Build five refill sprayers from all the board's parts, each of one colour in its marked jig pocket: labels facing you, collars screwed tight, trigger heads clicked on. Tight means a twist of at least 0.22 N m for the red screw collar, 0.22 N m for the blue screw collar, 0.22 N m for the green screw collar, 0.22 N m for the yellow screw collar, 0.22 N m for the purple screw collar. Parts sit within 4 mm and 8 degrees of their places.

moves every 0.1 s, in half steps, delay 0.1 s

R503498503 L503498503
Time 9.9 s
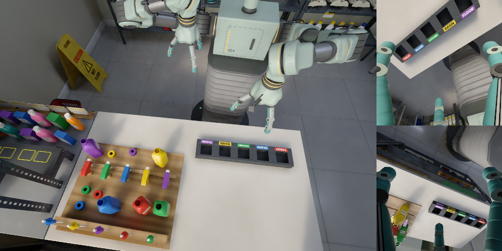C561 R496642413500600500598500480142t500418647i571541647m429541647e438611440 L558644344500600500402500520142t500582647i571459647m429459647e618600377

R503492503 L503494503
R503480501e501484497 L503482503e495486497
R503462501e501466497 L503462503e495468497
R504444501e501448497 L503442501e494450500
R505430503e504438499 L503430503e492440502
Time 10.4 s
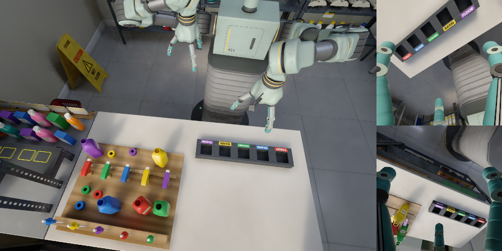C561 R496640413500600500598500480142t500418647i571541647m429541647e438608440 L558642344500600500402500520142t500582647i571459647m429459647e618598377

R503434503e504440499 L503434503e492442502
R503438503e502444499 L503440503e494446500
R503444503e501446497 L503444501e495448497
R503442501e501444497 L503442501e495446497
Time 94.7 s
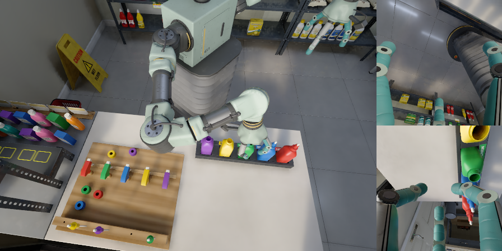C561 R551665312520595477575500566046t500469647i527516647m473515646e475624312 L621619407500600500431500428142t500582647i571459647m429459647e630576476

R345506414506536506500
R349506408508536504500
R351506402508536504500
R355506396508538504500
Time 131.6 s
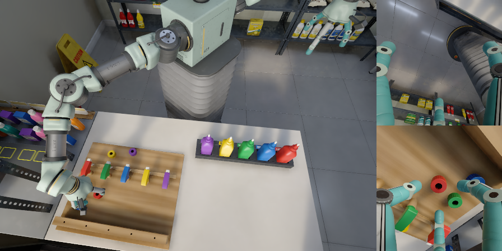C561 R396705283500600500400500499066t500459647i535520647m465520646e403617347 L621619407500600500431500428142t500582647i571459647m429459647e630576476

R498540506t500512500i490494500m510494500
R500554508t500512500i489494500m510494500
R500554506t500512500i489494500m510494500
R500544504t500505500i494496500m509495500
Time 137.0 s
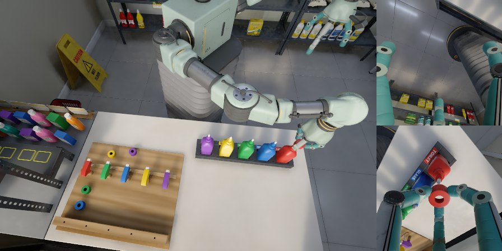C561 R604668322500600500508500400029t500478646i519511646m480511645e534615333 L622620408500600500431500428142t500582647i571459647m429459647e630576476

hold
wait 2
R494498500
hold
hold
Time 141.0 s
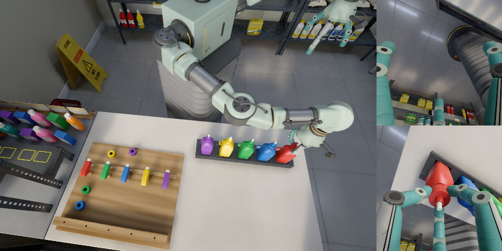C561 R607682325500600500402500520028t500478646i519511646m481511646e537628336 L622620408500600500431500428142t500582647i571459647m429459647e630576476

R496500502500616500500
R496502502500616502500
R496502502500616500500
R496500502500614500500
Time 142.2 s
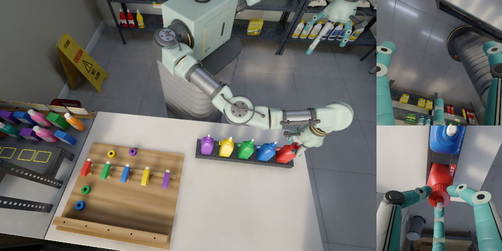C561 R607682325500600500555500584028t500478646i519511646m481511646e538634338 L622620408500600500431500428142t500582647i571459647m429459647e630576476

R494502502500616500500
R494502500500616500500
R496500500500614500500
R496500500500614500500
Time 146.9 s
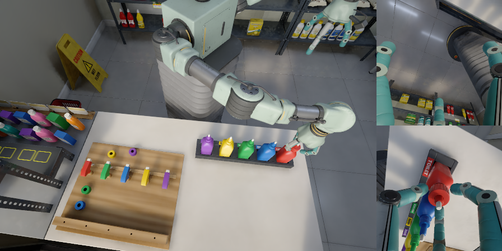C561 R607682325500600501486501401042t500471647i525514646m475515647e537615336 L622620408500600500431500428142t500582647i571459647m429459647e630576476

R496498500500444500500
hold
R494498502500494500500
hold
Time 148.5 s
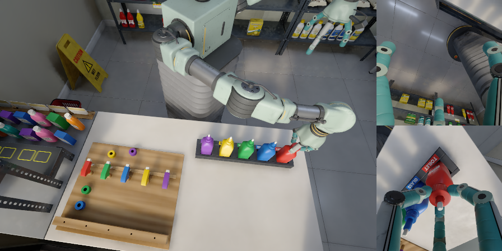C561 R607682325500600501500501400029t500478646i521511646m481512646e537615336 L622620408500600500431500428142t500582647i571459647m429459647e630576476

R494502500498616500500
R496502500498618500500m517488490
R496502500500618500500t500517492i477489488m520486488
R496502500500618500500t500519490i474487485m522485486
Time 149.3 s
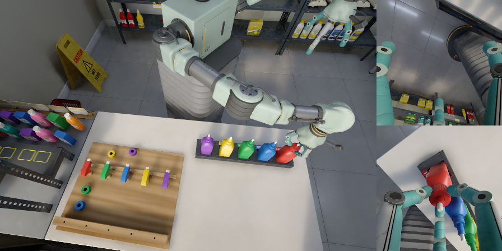C561 R607682325500600501406500467029t500479646i520511646m481512646e537616336 L622620408500600500431500428142t500582647i571459647m429459647e630576476

R494502502500618500500
R494502502500618502500
R494500502500618502500
R494502502500618502500
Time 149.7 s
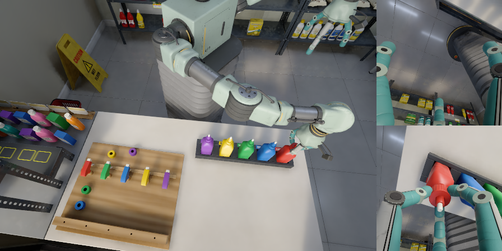C561 R607682325500600500405500532029t500479646i520511646m481512646e537617335 L622620408500600500431500428142t500582647i571459647m429459647e630576476

R494502502500618500500
R494502502500618500500
R494500502500618500500
R496502502500618500500
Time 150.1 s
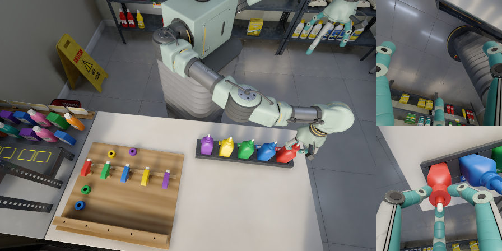C561 R607682325500600500445500584029t500479646i520512646m481512646e536619335 L622620408500600500431500428142t500582647i571459647m429459647e630576476

R496502502502618500500
R496502502502618500500
R494502502502618502500
R494502502500618502500
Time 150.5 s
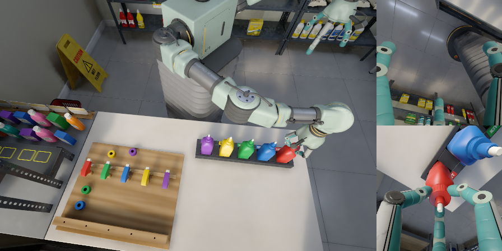C561 R607682324501600500508500600029t500479646i520512646m481512646e536620335 L622620408500600500431500428142t500582647i571459647m429459647e630576476

R496502502500618502500
R496502502500618500500
R496502502500618500500
R496502504500618500500
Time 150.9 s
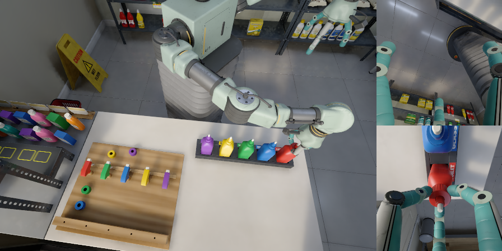C561 R607682324500600500568500574029t500479646i520512646m481512646e537622335 L622620408500600500431500428142t500582647i571459647m429459647e630576476

R496502502500618500500
R496502504500618500500
R496502502500616500500
R496502502500616500500
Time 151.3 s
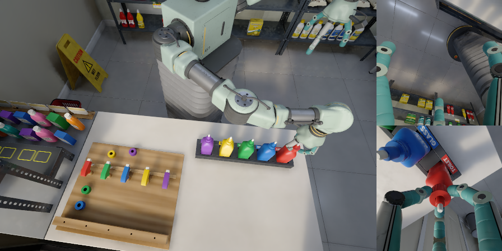C561 R607683325500600500599500516029t500479646i520512646m481512646e536623335 L621619408500600500431500428142t500582647i571459647m429459647e630576476

R496504502502612500500
R496504502500582500500
hold
R496502502500516500500m523483485
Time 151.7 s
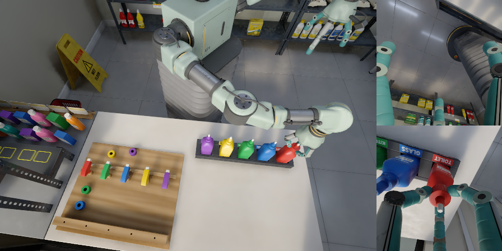C561 R607683325500600500592500461029t500479646i520512646m481512646e536625335 L621619408500600500431500428142t500582647i571459647m429459647e630576476

hold
hold
R496498500500500500500
hold
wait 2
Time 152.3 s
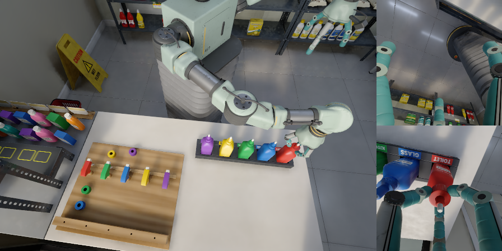C561 R607683325500600500590500457029t500479646i520512646m481511646e536626335 L622620408500600500431500428142t500582647i571459647m429459647e630576476

R496498502500500500500
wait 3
Rt500519491i475488486m522484486
R496500502500496500500t500509496i487494494m511492494
R496502502500492500500t500499500i500500501m500500501
R496502502500482500500t500498500i501501500m499501500
R496502502500466500500t500498500i502501500m498501500
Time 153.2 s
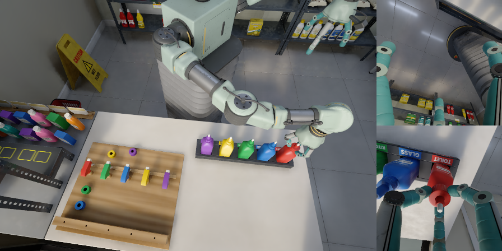C561 R607683325500600500591500458030t500478646i521512646m480511646e537625336 L622619408500600500431500428142t500582647i571459647m429459647e630576476

R496502500500428500500t500497500i503501500m497502500
R498500500500392500500i503501500
R498496500500364498500m499501500
R496496502502352498500t500498500m499501500
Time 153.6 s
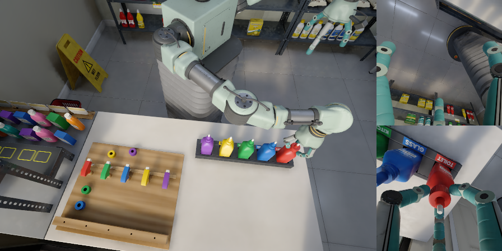C561 R607683324500600500599500490037t500474646i524514646m477513646e537625336 L622620407500600500431500428142t500582647i571459647m429459647e630576476

R494496502502350500500m499501500
R496496502500348500500t500498500m498501500
R496496502500348500500
R496496502500348498500
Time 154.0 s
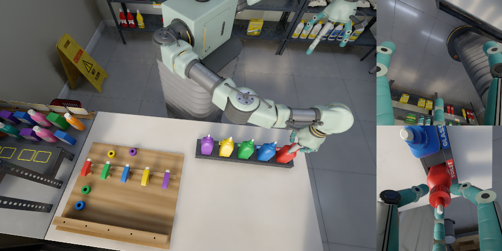C561 R607683325500600501575500566040t500472646i525514646m476514646e537622335 L621619408500600500431500428142t500582647i571459647m429459647e630576476

R496496502500348498500
R496496502500348498500
R496496502500348500500
R496496502500348500500
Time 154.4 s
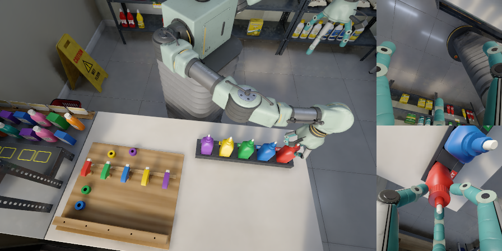C561 R607683325500600500488500599042t500471646i525514646m475515646e537619335 L622620408500600500431500428142t500582647i571459647m429459647e630576476

R496496502500348500500
R496496500500348500500
R496496502500348500500
R496496502500348498500
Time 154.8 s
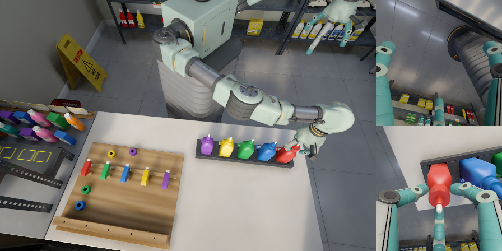C561 R607683325499600500424500565042t500471646i525514646m475515646e537617336 L622620408500600500431500428142t500582647i571459647m429459647e630576476

R496496502500348498500
R494496500502348500500
R494496500500348500500
R496496502500348500500
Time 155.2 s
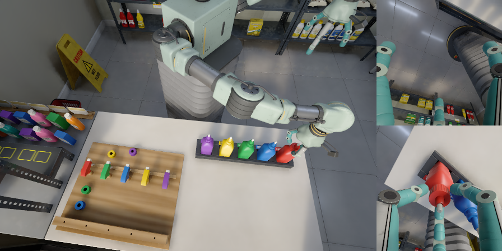C561 R607683325500600500401500485042t500471646i525514646m475515646e537615336 L622620408500600500431500428142t500582647i571459647m429459647e630576476

R496496502500348500500
R496496502500348500500
R496496502502348500500e508508508
R496498502502348500500
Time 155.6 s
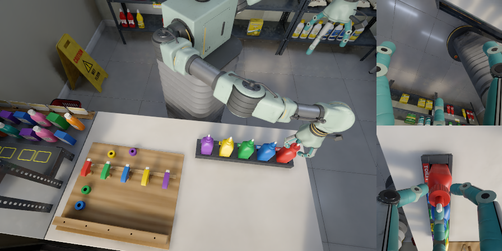C561 R607682325500600500456500410042t500471646i525514646m475515646e538613337 L622620408500600500431500428142t500582647i571459647m429459647e630576476

R496498502502350500500
R496498500500356498500
R496496500500396498500
R496496500500442500500
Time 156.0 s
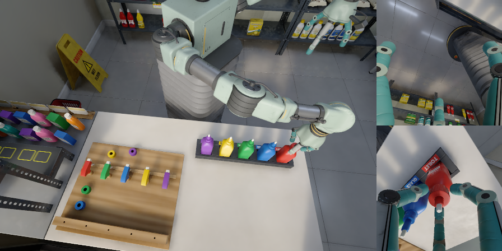C561 R607682325500600500527500404042t500471646i525514646m475515646e538613337 L622620408500600500431500428142t500582647i571459647m429459647e630576476

hold
R496498502500494500500
hold
hold
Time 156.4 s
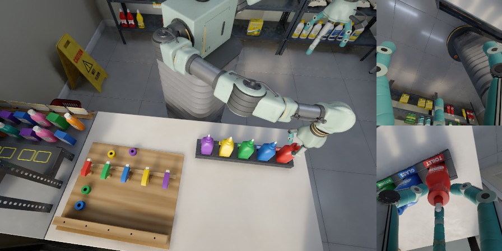C561 R607682325500600500551500414042t500471646i525514646m475515646e538613337 L622620408500600500431500428142t500582647i571459647m429459647e630576476

hold
R494496502500502500500t500504500i496498500m504498500
R494496502500504500500
R494496502500508500500i496498500m504498500
R496498502500508500500t500504500i496498500m504498500
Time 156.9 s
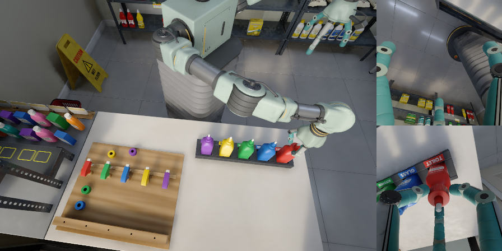C561 R607682325500600500550500414036t500474646i522513646m477513646e538613337 L622620408500600500431500428142t500582647i571459647m429459647e630576476

R496498502500510500500i497498500m504498500
R496498502500510500500t500503499i495497498m504497498
R496500502500528500500t500510496i486491493m514491493
R496502502500560500500t500518491i476487486m523486486
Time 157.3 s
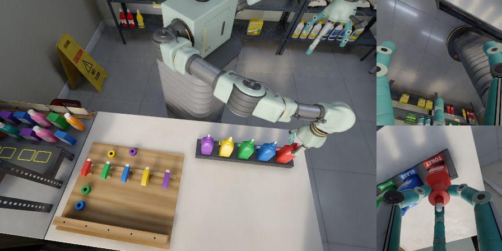C561 R607682325500600500546500411032t500476646i520512647m480512647e538613337 L622620408500600500431500428142t500582647i571459647m429459647e630576476

R496502502500590500500t500520490i474486484m524485485
R496500502500608500500i475487485
R496500502500616500500
R496500502500618500500
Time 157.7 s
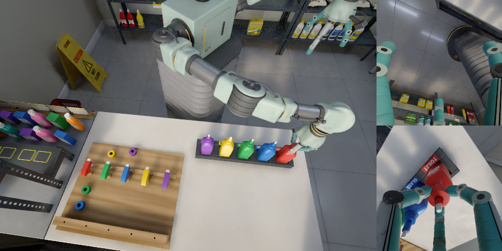C561 R607683325500600500507500400028t500478645i519510646m481512645e538614337 L622620408500600500431500428142t500582647i571459647m429459647e630576476

R496500500498618500500
R496502502498618500500
R496502502500618500500
R496500502500618500500
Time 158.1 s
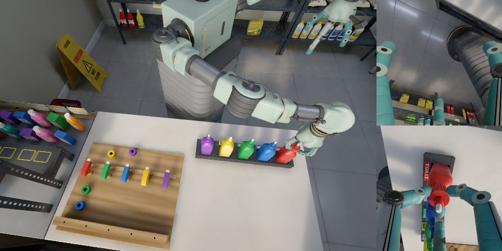C561 R607683325500600500444500417028t500478645i519511646m481512645e538614337 L621620408500600500431500428142t500582647i571459647m429459647e630576476

R496500500500618500500
R496502500500618500500
R496502502500618500500
R496500502500618500500
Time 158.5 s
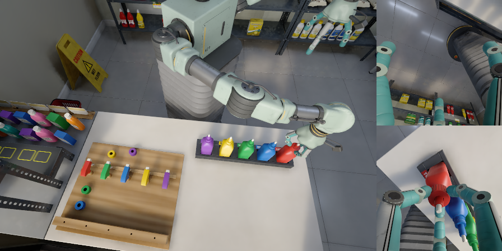C561 R607683325500600500405500469028t500478645i519511646m481512645e538615336 L622620408500600500431500428142t500582647i571459647m429459647e630576476

R496500502500618500500
R496502502500618500500
R496502502500618500500
R496500502500618500500
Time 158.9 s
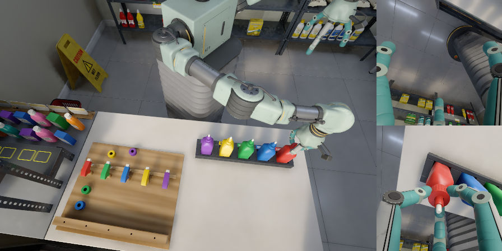C561 R607683325500600500406500534028t500478645i519511646m481512645e537616336 L621620408500600500431500428142t500582647i571459647m429459647e630576476

R496500502500618500500
R496502500500618500500t500518491i475488485m522484486
R496502500500618500500
R496500500500618500500
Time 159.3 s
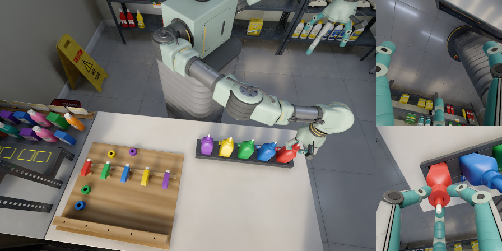C561 R607683325500600500447500585028t500478645i519511646m481512645e537617336 L622620408500600500431500428142t500582647i571459647m429459647e630576476

R496500502500618500500
R496502502500618500500
R496502502500618500500
R496502500500618500500
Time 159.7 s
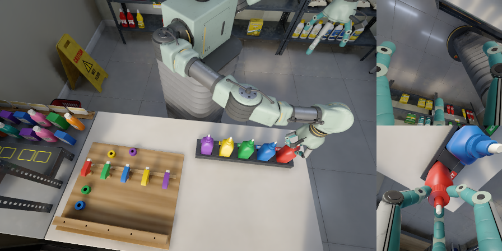C561 R607683325500600500510500599028t500478645i518511645m481511646e537618336 L622620408500600500431500428142t500582647i571459647m429459647e630576476

R496502500500618500500
R496502500500618500500
R496502502500618500500
R496502502500618500500
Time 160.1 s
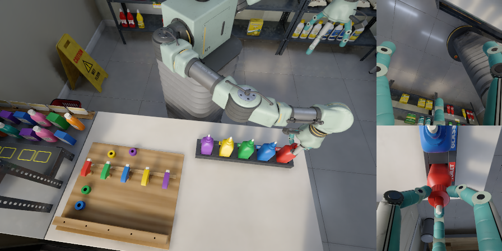C561 R607683325500600500569500572028t500478645i518511645m481511646e537620336 L621619408500600500431500428142t500582647i571459647m429459647e630576476

R496502500500618500500
R496502500500618500500
R496502500500612500500
R496502502500580500500
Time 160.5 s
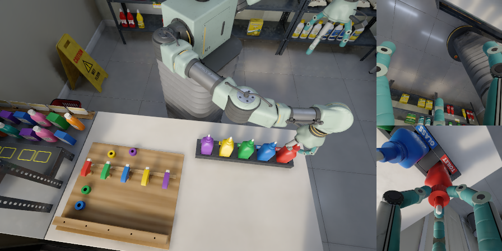C561 R607683325500600500599500514028t500478645i518511645m481511646e537621336 L622620408500600500431500428142t500582647i571459647m429459647e630576476

R494502502500544500500
hold
hold
R496500500i476487486m524486485
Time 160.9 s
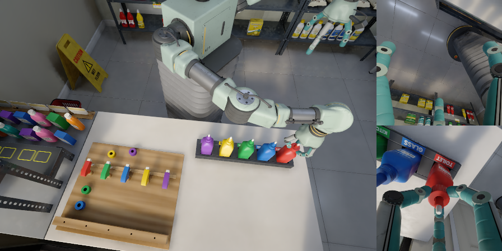C561 R607683325500600500598500479028t500478645i518511645m481511646e537622336 L622620408500600500431500428142t500582647i571459647m429459647e630576476

R496500500500500500500
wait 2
R496500500500496500500t500510496i487493494m513492494
R496500500500492500500t500501500i499500500m500499500
R496500500500482500500t500499500i501501500m499501500
